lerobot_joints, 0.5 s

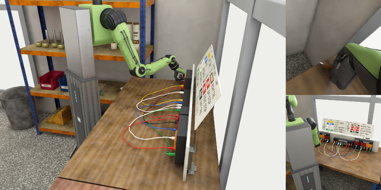R joints 14 12 86 -65 24, 567 -265 9, 2 5 -100, 92 -38 0, 0, tips 18 40 105, 20 55 107, 6 45 63, -10 43 56. Torso joints 757. Base. Camera -702 -1372 697, 57 70 -44, 78 -63 0
{"j1.pos": 13.5, "j2.pos": 11.8, "j3.pos": 86.2, "j4.pos": -64.5, "j5.pos": 24.5, "grip.pos": 0, "thumb_x.pos": 17.8, "thumb_y.pos": 39.8, "thumb_z.pos": 104.8, "index_x.pos": 19.7, "index_y.pos": 55.2, "index_z.pos": 107.0, "middle_x.pos": 6.2, "middle_y.pos": 44.7, "middle_z.pos": 62.9, "ring_x.pos": -9.9, "ring_y.pos": 43.3, "ring_z.pos": 55.7, "t1.pos": 757.1, "forward.pos": 0.0, "left.pos": 0.0, "turn_left.pos": 0.0}

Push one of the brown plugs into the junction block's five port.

{"j1.pos": 6.2, "j2.pos": 8.5, "j3.pos": 107.4, "j4.pos": -84.5, "j5.pos": 6.6, "grip.pos": 0, "thumb_x.pos": 18.2, "thumb_y.pos": 47.2, "thumb_z.pos": 101.6, "index_x.pos": 19.7, "index_y.pos": 47.4, "index_z.pos": 103.4, "middle_x.pos": 6.2, "middle_y.pos": 44.4, "middle_z.pos": 63.5, "ring_x.pos": -9.9, "ring_y.pos": 43.4, "ring_z.pos": 55.6, "t1.pos": 757.1, "forward.pos": 0.0, "left.pos": 0.0, "turn_left.pos": 0.0}
